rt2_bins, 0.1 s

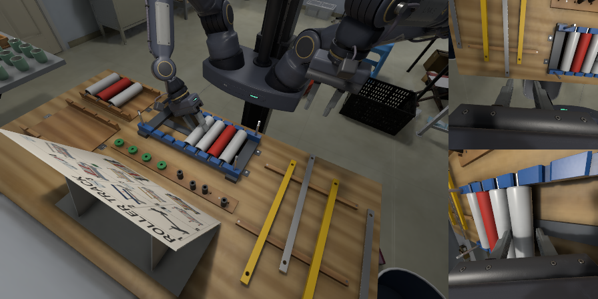R 452 -25 843, 1 58 -81, 2 -81 -58, 47. L 406 297 1060, 0 0 -100, 2 -100 0, 36. Camera 878 279 1372, -57 -27 -77, -50 86 7

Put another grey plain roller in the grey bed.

0 128 121 136 128 128 128 146 128 128 128 128 128 128 172
